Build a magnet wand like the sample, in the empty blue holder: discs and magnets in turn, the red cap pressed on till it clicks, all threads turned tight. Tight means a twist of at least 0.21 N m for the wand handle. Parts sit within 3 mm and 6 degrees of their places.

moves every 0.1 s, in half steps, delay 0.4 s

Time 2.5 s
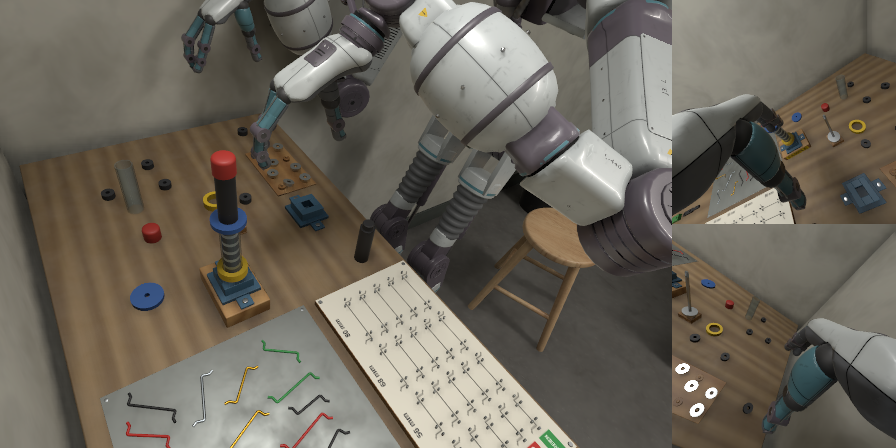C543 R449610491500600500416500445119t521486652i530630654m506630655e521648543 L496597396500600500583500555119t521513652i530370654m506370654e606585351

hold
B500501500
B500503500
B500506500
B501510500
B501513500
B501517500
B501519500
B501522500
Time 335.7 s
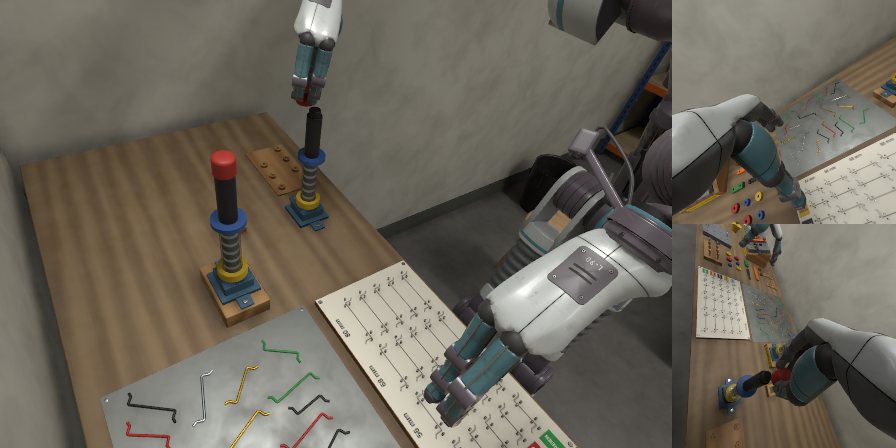C543 R496588426486599501488500401022t521536653i534577654m509580654e550473535 L550597305500600500583500556119t521513652i530370654m506370654e661585261

hold
hold
hold
R517502499
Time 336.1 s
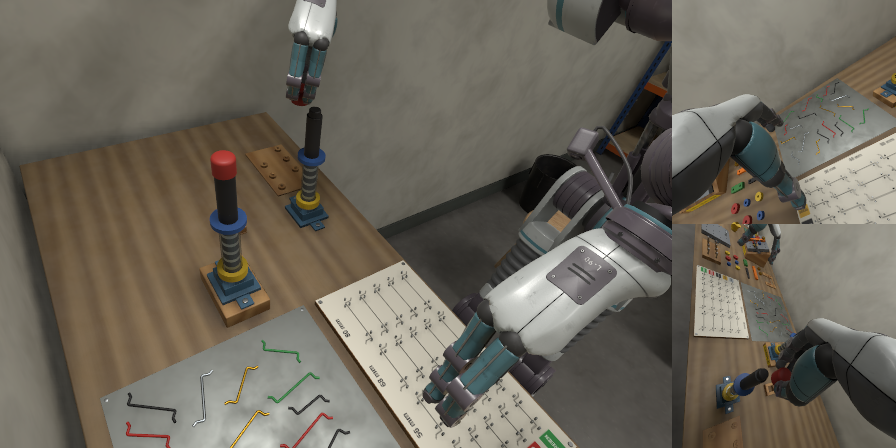C543 R494588426486599501488500401022t521536653i534577654m509580654e549474535 L550597305500600500583500556119t521513652i530370654m506370654e661585261

R535504496
R535508496
R524512497
R511514499
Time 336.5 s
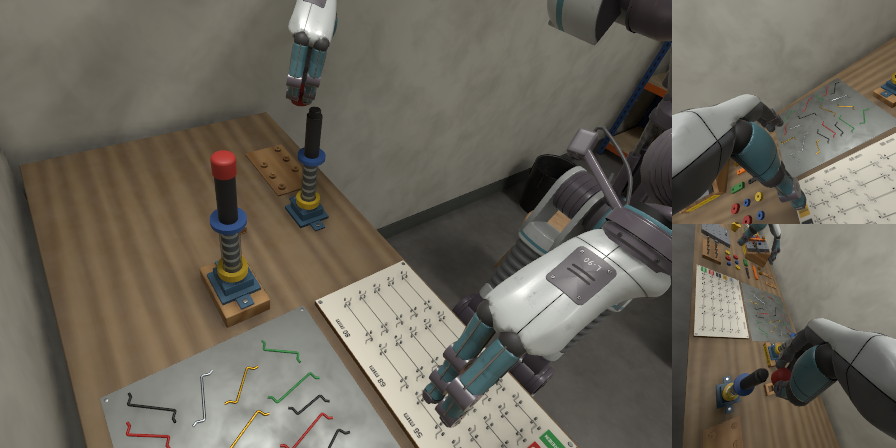C543 R494588426486599501488500401022t521536653i534577654m509580654e549474535 L550597305500600500583500556119t521513652i530370654m506370654e661585261

R502512501
R500514500
R500516500
R500512500
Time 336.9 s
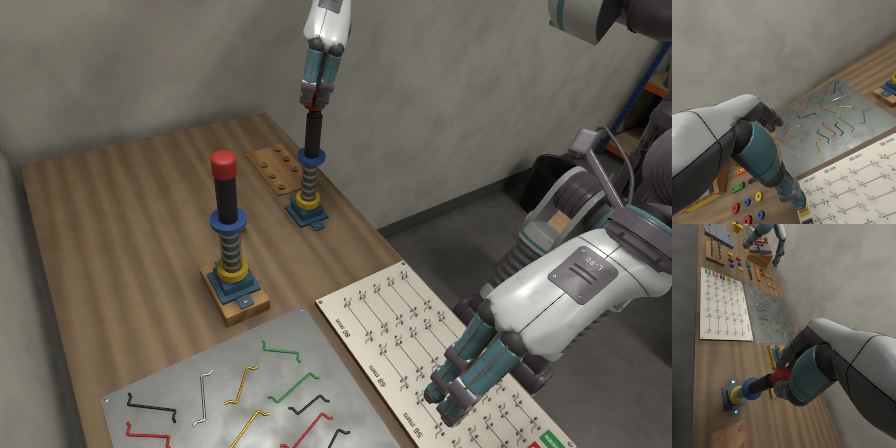C543 R501590425486599501488500401022t521536653i534577654m509580654e550469532 L550597305500600500583500556119t521513652i530370654m506370654e661585261

hold
hold
hold
R500506500
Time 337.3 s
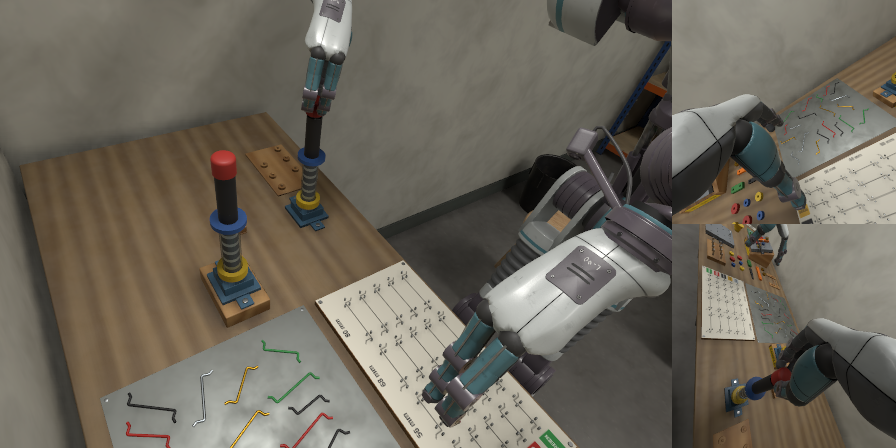C543 R501593425486599501488500401022t521536653i534577654m509580654e548469530 L550597305500600500583500556119t521513652i530370654m506370654e661585261

R500510500
R500510500t501521494i498489497m499488495
Rt501524493i498488496m499486494
Rt502528491i498486495m499485493
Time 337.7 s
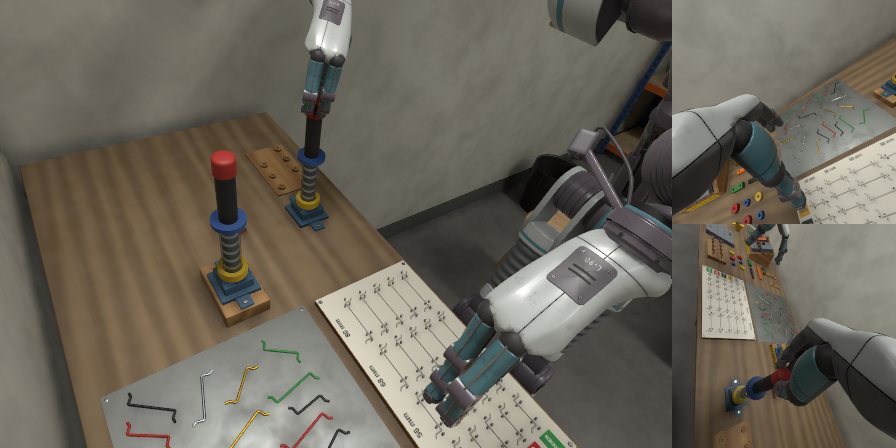C543 R501594425486599501488500401022t521536653i534577654m509580654e548469530 L550597305500600500583500556119t521513652i530370654m506370654e661585261

Rt503529490
R499510502
R499514502
R499520502
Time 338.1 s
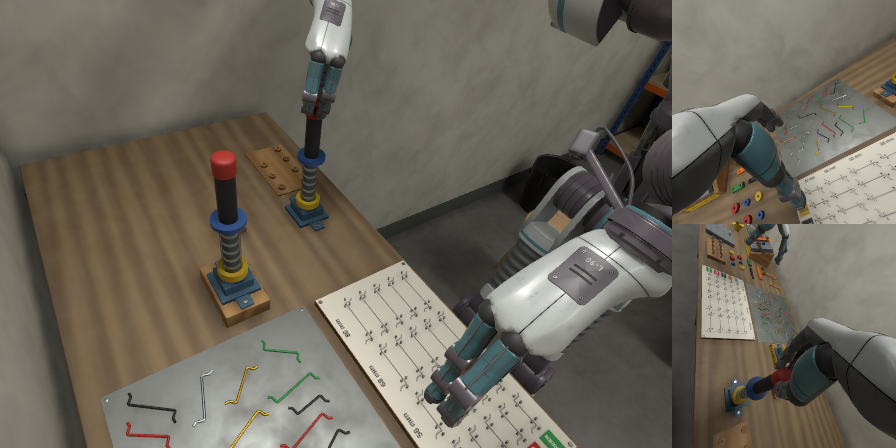C543 R501594425486599501488499401021t520536653i533576654m508579654e548469530 L550597305500600500583500556119t521513652i530370654m506370654e661585261

R499524502
R499528502t505531489m500487495
hold
hold
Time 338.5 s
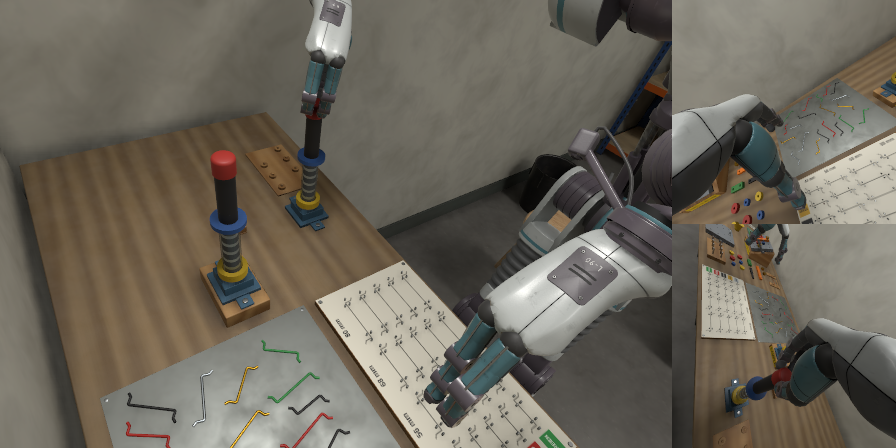C543 R501594425486599501488499401021t520536653i534576654m508579653e548469530 L550597305500600500583500556119t521513652i530370654m506370654e661585261

R497518503
R497510503
R497502503e503502503
R499494504e507498506
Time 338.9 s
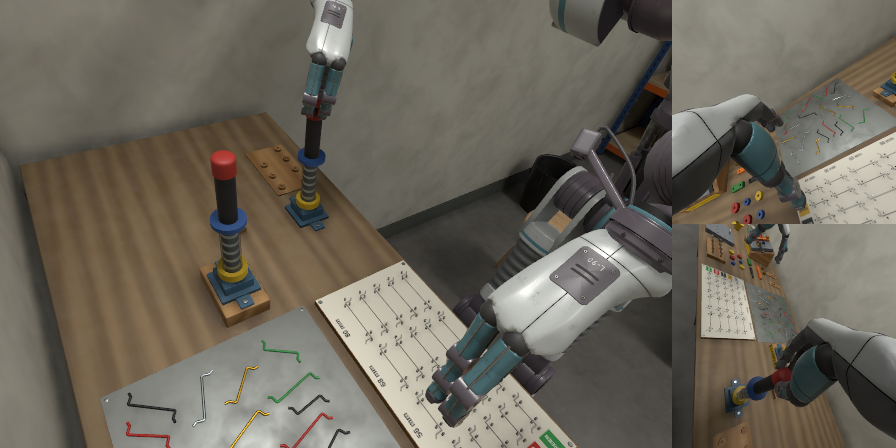C543 R501595425485599501488499401021t519536652i534575654m508579653e547469529 L550597305500600500583500556119t521513652i530370654m506370654e661585261

R499486502
R500480500t504528491i498488496m500487495
Rt504529490
Rt504530489i497486495m499485494
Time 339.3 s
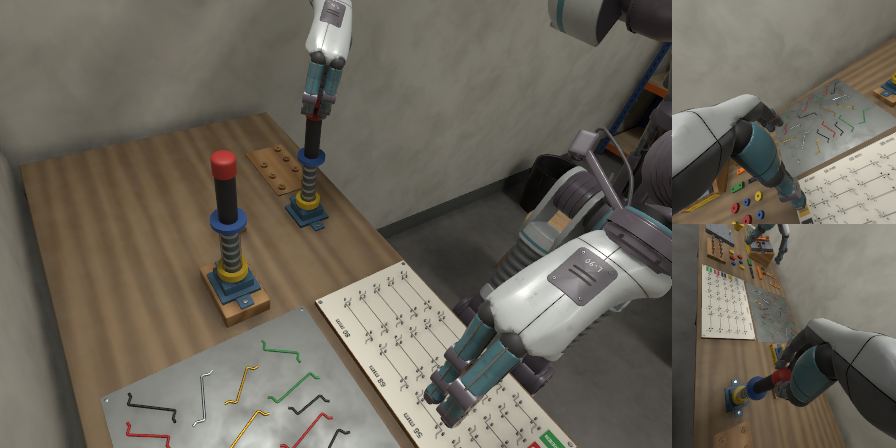C543 R501594425486599501488500401021t520536652i534576654m508579653e548469529 L550597305500600500583500556119t521513652i530370654m506370654e661585260

R500496500
hold
hold
hold
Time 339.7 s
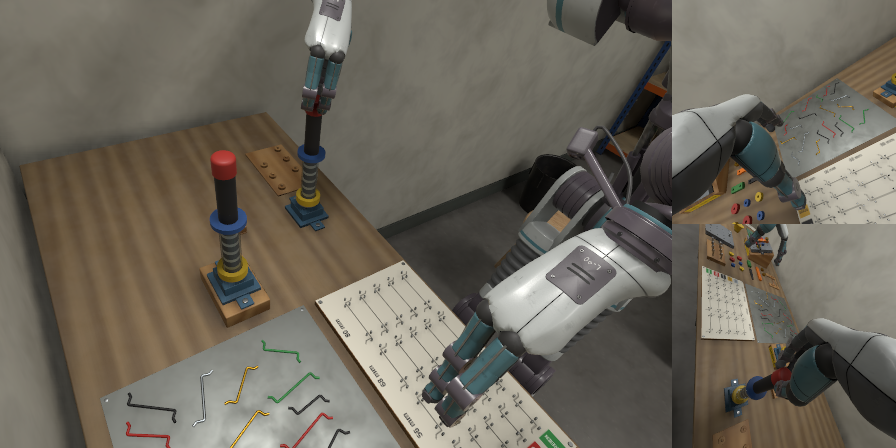C543 R501592425486599501488500401021t521537653i534576654m509580654e549469531 L549597305500600500583500556119t521513652i530370654m506370654e661585261

hold
R502502499
R501508498
R500512500
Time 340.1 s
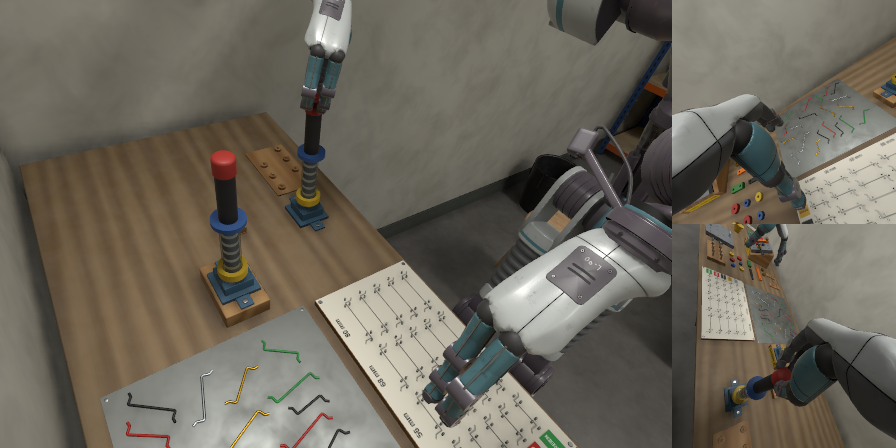C543 R501592425486599501488500401021t520537653i534576654m508579654e549470531 L549597305500600500583500556119t521513652i530370654m506370654e661585261

R500510500
hold
hold
hold
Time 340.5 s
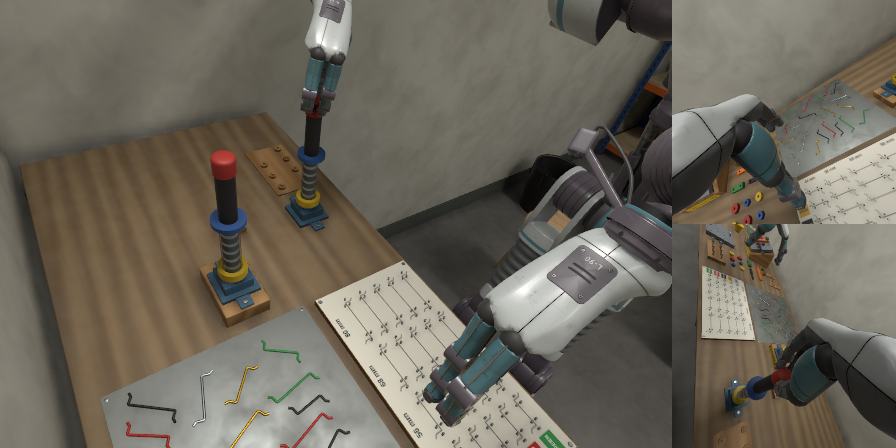C543 R501593425486599501488500401021t520537653i534576654m508579654e548469531 L550597305500600500583500556119t521513652i530370654m506370654e661585261

hold
R500502500t502523493i498490497m500489496
Rt501508498i499496499m500496499
Rt500499500i500501500m500501500
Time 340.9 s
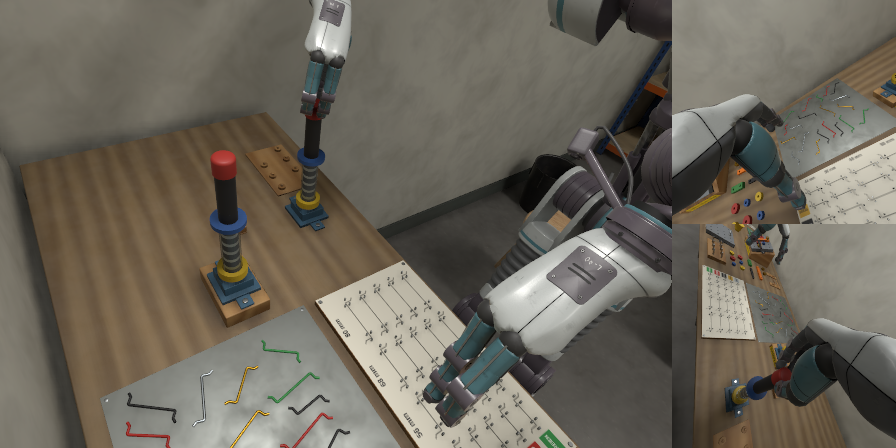C543 R501594425486599501488500401021t520537653i534576654m508579654e548470530 L550597305500600500583500556119t521513652i530370654m506370654e661585261

hold
Ri500501500m500501500
Rt501500500i500501500m500501500
Rt500498500i500503500m500503500
Rt501493500i500509500m500507500
Rt501491500i500511500m501509500
Rt501494500i500507500m501505500
Rt501498500
hold
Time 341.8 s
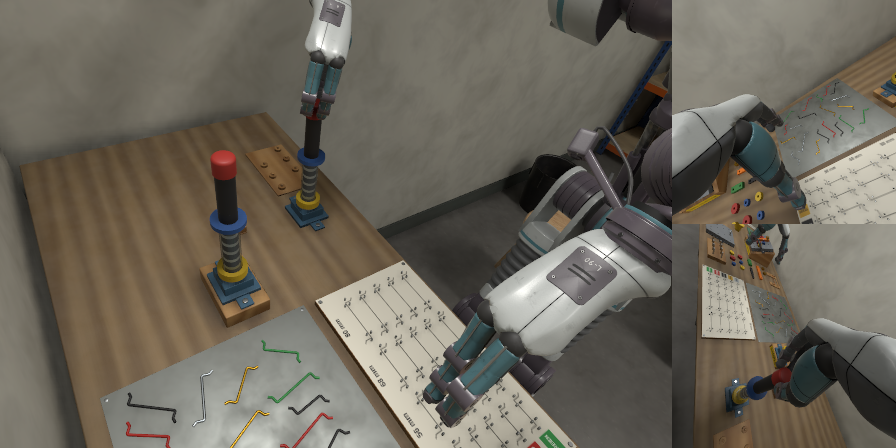C543 R501594425486599501488500401027t520534653i534579654m508582654e548469530 L550597305500600500583500556119t521513652i530370654m506370654e661585261

Rt500501500
hold
R500498500
R500492500
R499482502
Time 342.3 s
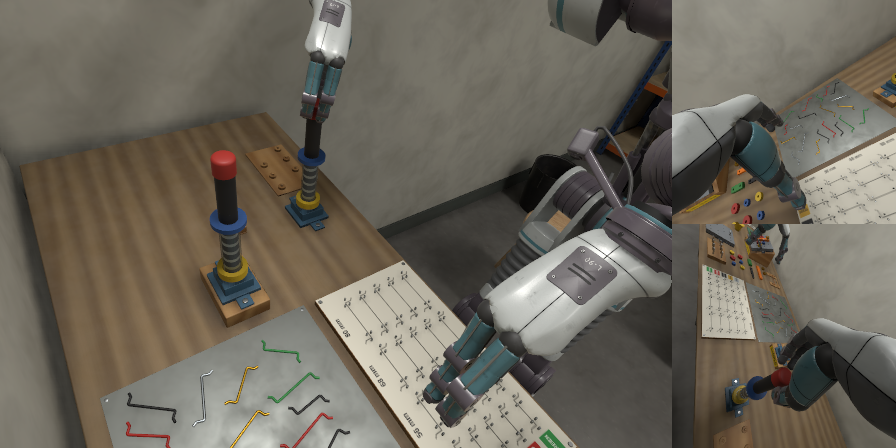C543 R501594425486599501488500401043t521526653i534589654m509590654e548469530 L550597305500600500583500556119t521513652i530370654m506370654e661585261

R496462505
R494444513e537508538
R482442532e545520553
R473452550
R467458561
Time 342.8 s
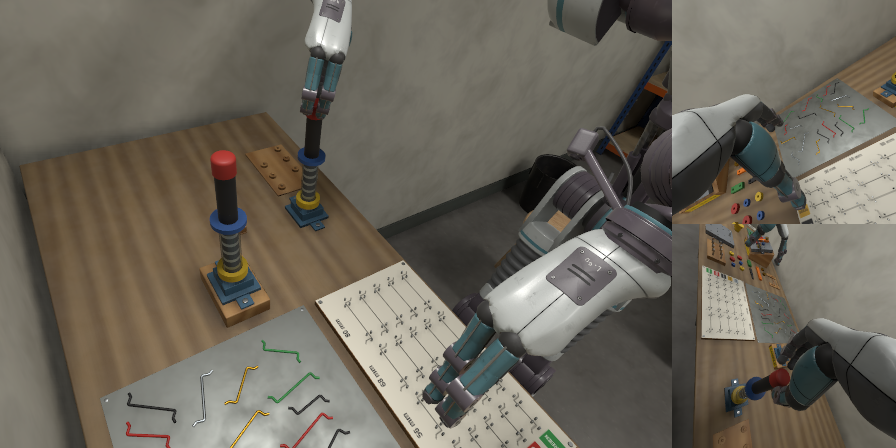C543 R501592425486599501488500401042t521527653i534589654m509590654e549469531 L550597305500600500583500556119t521513652i530370654m506370654e661585261

R465460563
R467464555e533522535
R474470545e525508520
R484482525e516502511
